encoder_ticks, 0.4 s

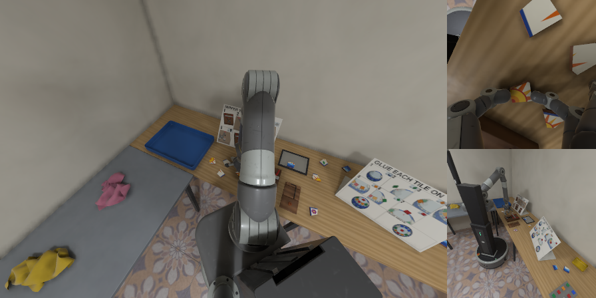R joints 28 48 0 127 -7 5 -7, 404 -181 10, 0 -1 -100, 96 -28 0, 35, tips 0 -32 158, 30 124 157, 0 27 160, -30 124 157. Torso joints 861. Base. Head -25 53. Camera 8 125 923, 55 -26 -79, -42 -91 0
2367,2596,2053,3493,1963,2109,1971,35,0,-32,158,30,124,157,0,27,160,-30,124,157,861,0,0,2048,1764,2646

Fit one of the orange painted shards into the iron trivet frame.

2367,2596,2053,3493,1963,2108,1971,17,0,-25,155,30,120,161,0,15,155,-30,120,161,861,0,0,2048,1765,2646
